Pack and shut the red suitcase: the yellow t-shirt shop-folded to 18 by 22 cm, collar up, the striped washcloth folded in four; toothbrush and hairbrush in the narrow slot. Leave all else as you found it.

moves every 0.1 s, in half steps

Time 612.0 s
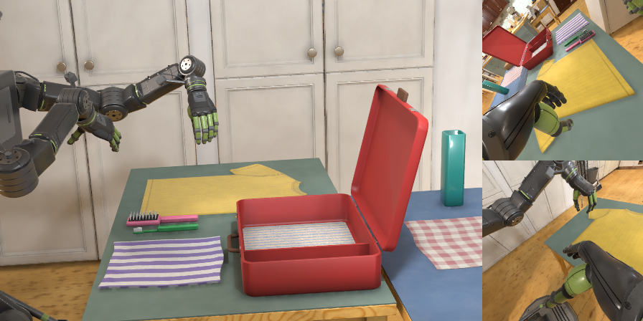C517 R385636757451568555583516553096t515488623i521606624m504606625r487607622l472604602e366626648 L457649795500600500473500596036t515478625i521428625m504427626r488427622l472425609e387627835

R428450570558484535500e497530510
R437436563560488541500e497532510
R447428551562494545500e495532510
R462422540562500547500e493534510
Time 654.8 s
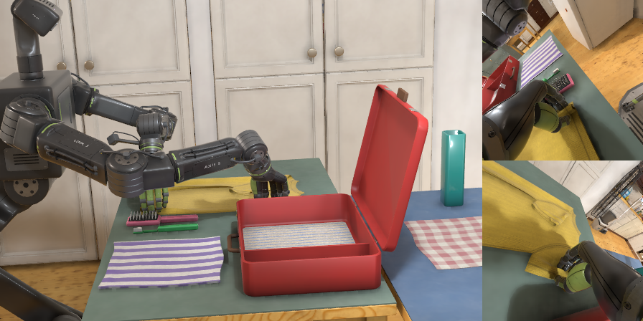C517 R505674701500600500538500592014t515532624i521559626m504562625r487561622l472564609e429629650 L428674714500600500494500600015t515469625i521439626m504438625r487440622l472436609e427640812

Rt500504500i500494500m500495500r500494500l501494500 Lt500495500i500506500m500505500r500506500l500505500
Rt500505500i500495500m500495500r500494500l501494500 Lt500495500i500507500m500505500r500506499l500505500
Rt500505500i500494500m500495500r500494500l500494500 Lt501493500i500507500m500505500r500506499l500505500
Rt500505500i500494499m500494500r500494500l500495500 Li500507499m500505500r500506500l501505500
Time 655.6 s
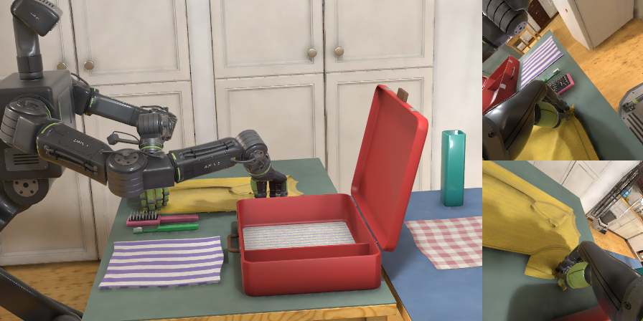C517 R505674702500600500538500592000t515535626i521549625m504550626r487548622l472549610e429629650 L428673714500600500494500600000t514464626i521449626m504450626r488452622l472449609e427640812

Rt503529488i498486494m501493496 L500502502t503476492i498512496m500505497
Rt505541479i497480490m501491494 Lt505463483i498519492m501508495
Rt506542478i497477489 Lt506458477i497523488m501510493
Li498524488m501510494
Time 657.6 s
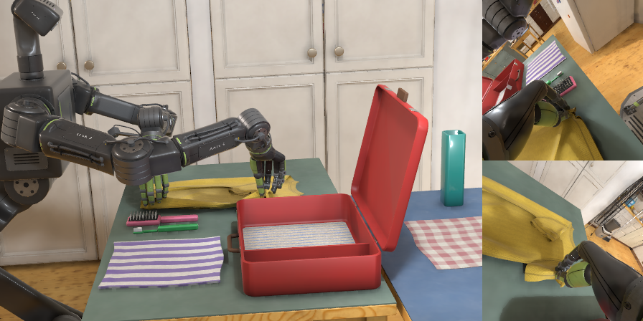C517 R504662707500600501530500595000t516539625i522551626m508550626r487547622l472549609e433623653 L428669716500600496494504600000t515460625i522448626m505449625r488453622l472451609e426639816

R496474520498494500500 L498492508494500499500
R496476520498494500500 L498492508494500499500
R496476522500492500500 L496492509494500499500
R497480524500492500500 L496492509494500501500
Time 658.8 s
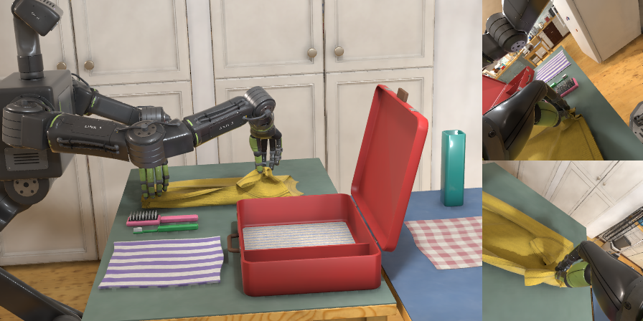C517 R503652726500600500511500599000t516539625i522551626m508550626r487547622l472549609e439618667 L428666722501598479494521598000t515460625i522448626m505449625r488453622l472451609e420643827

R495500526500494500500 L498498510492500500500
R495504524500494500500 L496500509494500499500
R497504526500492500500 L496498509494500499500
R497504526500492500500 L498498510492500498500
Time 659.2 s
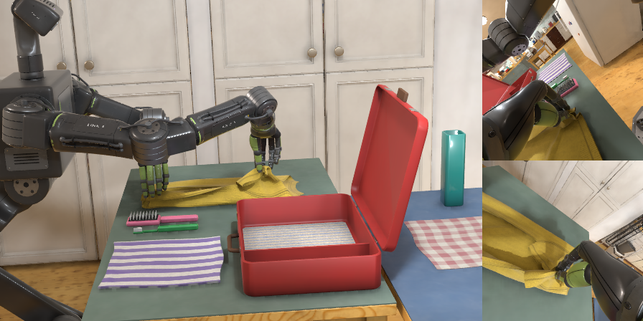C517 R503653730499600500507500600000t516539625i522551626m508550626r487547622l472549609e440617672 L428666723501597475494525597000t515460625i522448626m505449625r488453622l472451609e417644831

R497504526500494498500 L498498510492500498500
R495504526500494498500 L498500510494500501500
R495506524500494500500 L498500508494500501500
R497510526498494500500 L498500508492500498500
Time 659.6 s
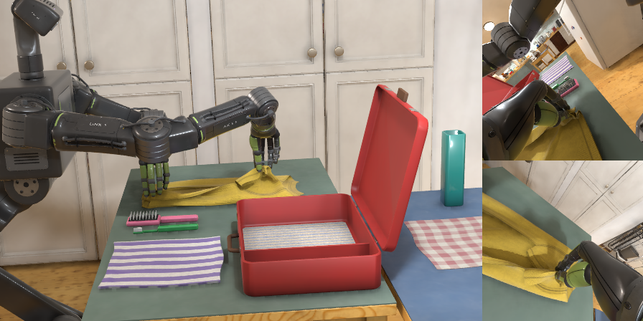C517 R503655737500600500501500600000t516539625i522551626m508550626r487547622l472549609e441617677 L428666725502595469494531595000t515460625i522448626m505449625r488453622l472451609e414646834

R497514526494494499500 L496502509490500498500
R497514528494494499500 L498504512490500500500
R497514528494496499500 L498502510492500500500
R495516526494496499500 L498502508492500498500
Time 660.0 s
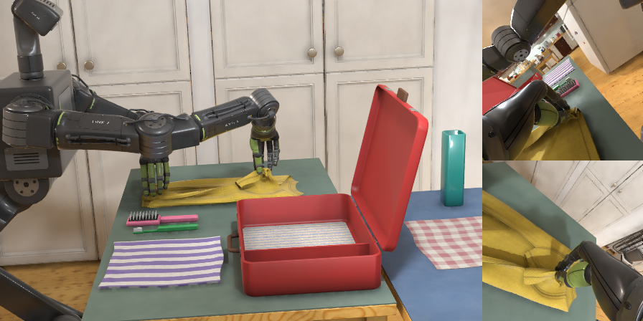C517 R502659743500600495497505600000t516539625i522551626m508550626r487547622l472549609e441617685 L428667727502593463494537593000t515460625i522448626m505449625r488453622l472451609e410648838

R495518526494496499500 L498504508490500498500
R495520524494496501500 L498506510490500500500
R496520522492496500500 L498506510492500500500
R496520520492496498500 L498506510492500498500
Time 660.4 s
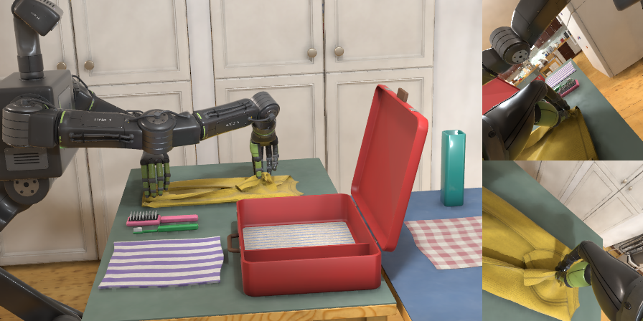C517 R502664748500599490494510599000t516539625i522551626m508550626r487547622l472549609e441617693 L428668729503590456494544590000t515460625i522448626m505449625r488453622l472451609e405649842

R497520518494496499500e499488538 L496506509492500498500
R498512510 L497504506
L498500500498500500500
Ri496476488
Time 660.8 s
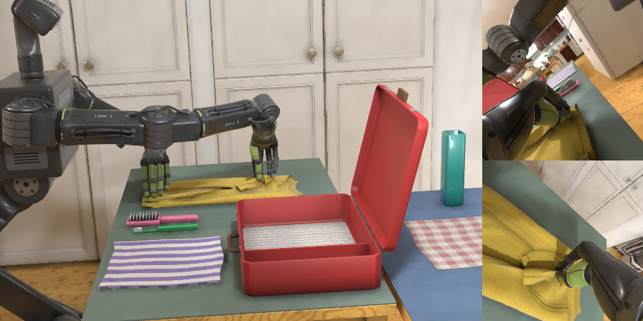C517 R502666750501599488493512599000t516539625i522551626m508550626r487547622l472549609e441615698 L427669731503588453495547588000t515460625i522448626m505449625r488453622l472451609e403650844

hold
hold
hold
R496496497
R497496495 L497500495
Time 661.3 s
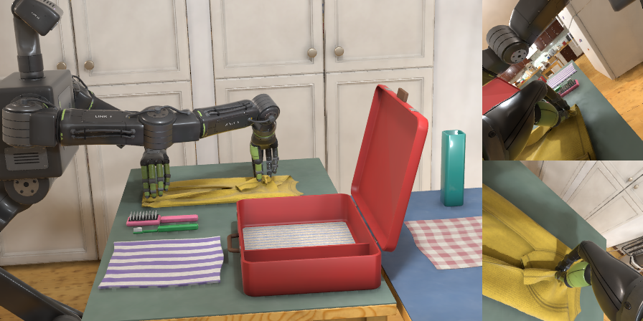C517 R502666749501599488493512599000t516539625i522551626m508550626r487547622l472549609e441615697 L427669730503588453495547588000t515460625i522448626m505449625r488453622l472451609e403650844

hold
R498498498500498500500
L498498500
hold
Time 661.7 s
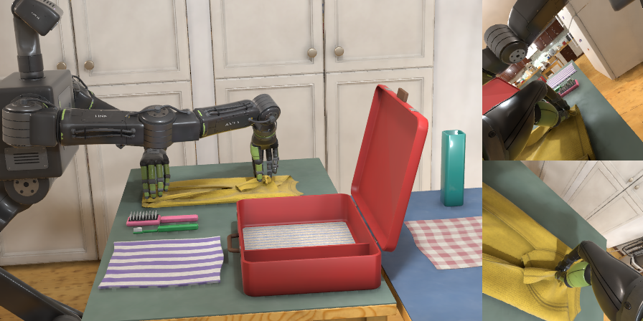C517 R502666749501599488492512599000t516539625i522551626m508550626r487547622l472549609e441615698 L427669730503588453495547588000t515460625i522448626m505449625r488453622l472451609e403650844

hold
R495498503 L497498504
R497500507 L497498507
R496500509 L496498509
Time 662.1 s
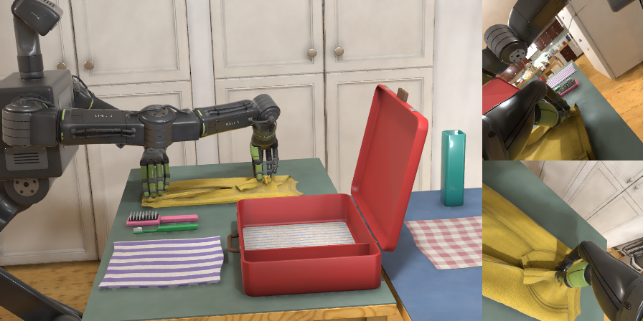C517 R502666750501599488492512599000t516539625i522551626m508550626r487547622l472549609e440615699 L427669731503588453495547588000t515460625i522448626m505449625r488453622l472451609e402650845

R496500509 L494498509
hold
hold
hold
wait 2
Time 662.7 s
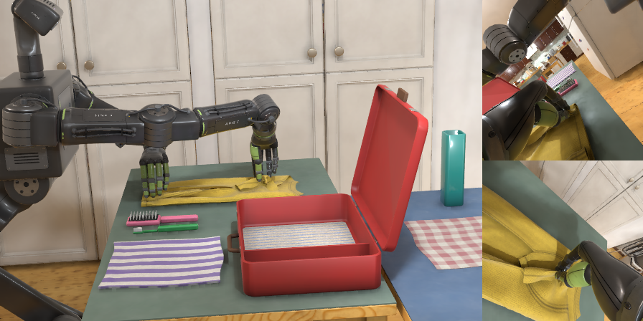C517 R502667751501599488492512599000t516539625i522551626m508550626r487547622l472549609e440615701 L427669732503588453495547588000t515460625i522448626m505449625r488453622l472451609e401650846

R496498501i496476488m497490494 L498498502t506461479i496523489
R497498504502502500500t502527487i498487494m497496496r500506500l499506501 L499498504502500500500t504473487i498514494m500503497r499494501l499494501
R497498506t500502497i499505499m498510500r499516501l498516501 L499496504504500501500t501499497i499495499m499489500r499487501l498486501
R497498506t499484499i500519499m499517500r499524500l499521500 L499496504504500501500t500517499i499483500m499484500r499477500l499480500
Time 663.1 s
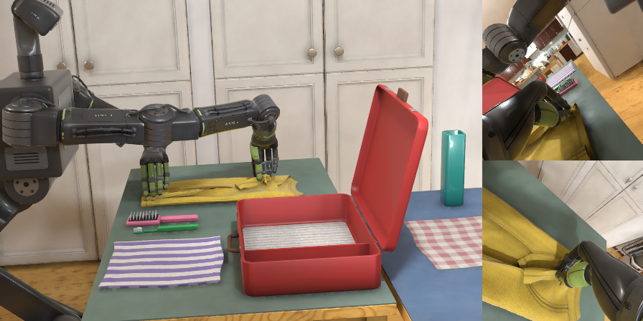C517 R502667752500599489493511599000t516541624i523553626m505553625r487553622l471555610e440615701 L427669733503589455494546589000t515459624i523447626m504446625r487448622l471445610e401649846

R495498505t499479500i498520499m499515500r500518500l501520499 L497496504t500521500i498480499m500486500r500483500l501483500
R495498503502500498500t499479501i498518499m499515500r501511499l502512499 L497496504504500501500t500522501i498481499m500486500r501491499l501490499
R497498504t500491500i499507500 L499498504t500509500i499492499m500492500r501494499l501493499
R497498504502502500500t500498500i500501500m500505500 L499498504504500499500t500501500i500498500m500496500
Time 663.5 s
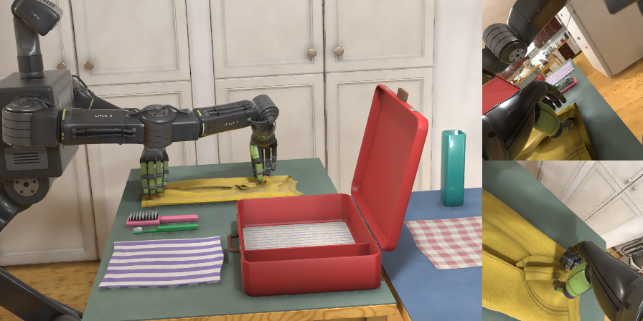C517 R502667754501599490493510599035t515521624i521573625m504570625r487571622l472574609e440615701 L426669734502590456494544590036t515480624i521427625m504430625r487431622l472429610e402648847

R495498505 L499498506
R495498503502502500500l500501500 L497496506502500500500i500501500
R497498504t500501500i500499500 L497496504504500501500i500501500
R497498504502500500500 L497496504
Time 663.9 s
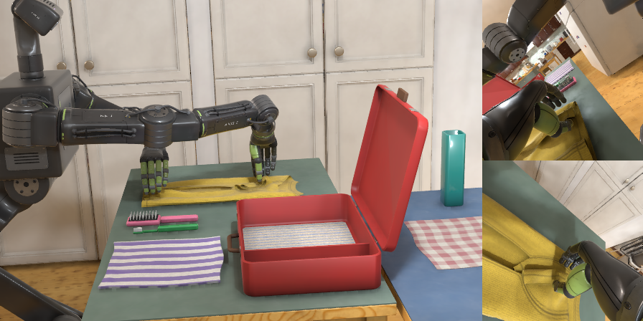C517 R501667755500600491494509599037t515521624i521573625m504573625r487572622l472575609e440615702 L426669736502591458494542591036t515479624i521427625m504428625r488427621l472425609e402647847

hold
R496498499
hold
hold
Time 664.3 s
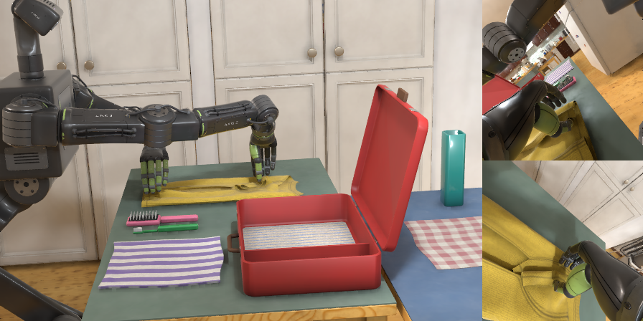C517 R501667756500600491494509599036t515521624i521572625m504573625r487572622l472575609e440615702 L426669736502591459494541591036t515479624i521428625m504428625r488427621l472425609e402647848

hold
hold
R495502495508504500500e505512462 L498494500504500501500
R491504492516506501500 L500490500508500500500
R490506488518506501500 L500486500510500500500
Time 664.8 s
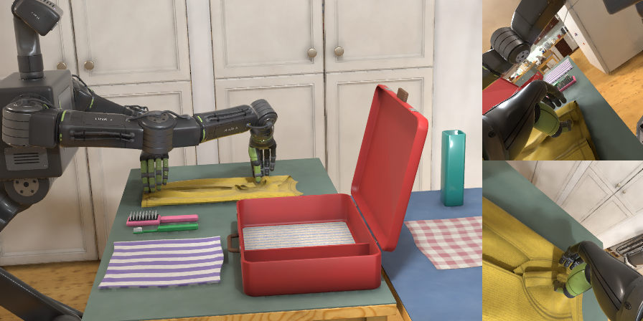C517 R500668755500600498497502600036t515521624i521572625m504573625r487572622l472575609e441618695 L426667737502593463494537593036t515479624i521428625m504428625r488427621l472425609e403646847

R489504492518506499500 L500486502510500500500
R487502504514508501500 L501484506510498500500
R486498518508508502500 L502482511512498502500
R487496526506508501500 L504480513512498502500
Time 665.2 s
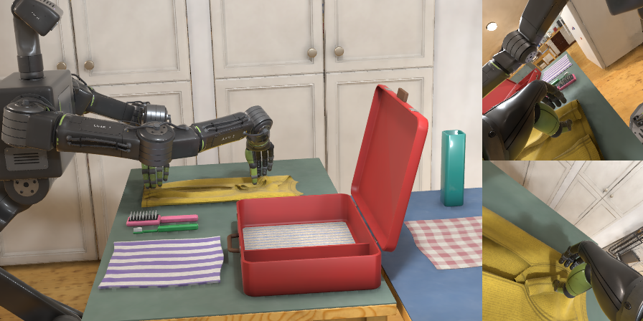C517 R498668758499600507502493600036t515521624i521572625m504573625r487572622l472575609e440623687 L427664739502596470493530595036t515479624i521428625m504428625r488427621l472425609e406642847

R487498524504508501500 L504480511512498500500
R488498522504508501500 L502482511512498500500
R485496524506508501500 L502480511512498502500
R485496524506508501500e499502494 L502480511512498502500
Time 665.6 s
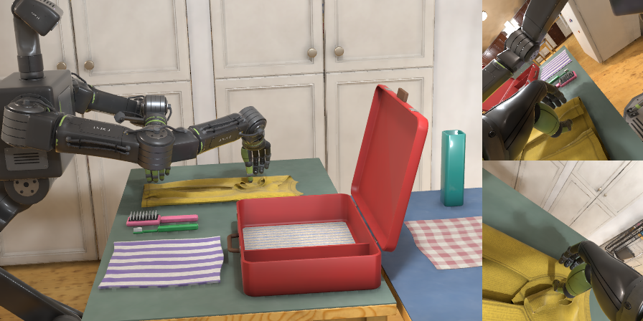C517 R496668763499599511509489599036t515521624i521572625m504573625r487572622l472575609e440625686 L428660742501598479491521597036t515479624i521428625m504428625r488427621l472425609e409638846

R488496522504508501500 L502482511510498500500
R490496519502506500500 L503484515508498500500
R491496517502506500500 L503484519508496502500
R491494515500506500500 L502486521506496501500
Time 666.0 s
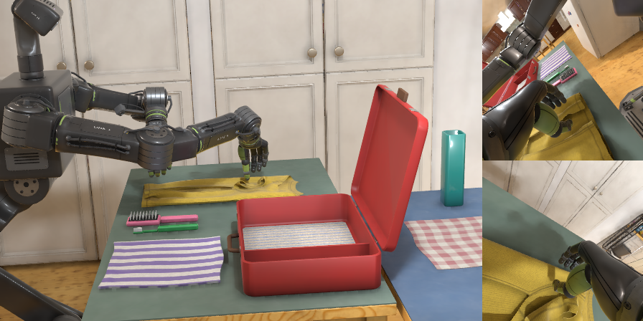C517 R494668768499599512514488598036t515521624i521572625m504573625r487572622l472575609e440625686 L429657746501599485489515598036t515479624i521428625m504428625r488427621l472425609e411634847

R493492515500506500500 L502486521506498501500
R493492515500506500500 L504486521506498501500
R491492515500506502500 L504488521506496501500
R493492515500506500500 L502488521506496501500
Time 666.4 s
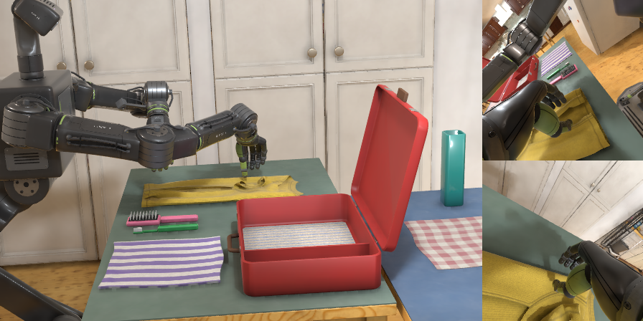C517 R493667771499599512518489598036t515521624i521572625m504573625r487572622l472575609e440624687 L430655751500599489486511598036t515479624i521428625m504428625r488427621l472425609e410631849

R493492513500504500500 L502486521506496499500
R495490505500504500500 L502488521506496499500e493482517
R496486499498504500500 L502494523504496501500
R499484496498504500500 L501496525504494501500
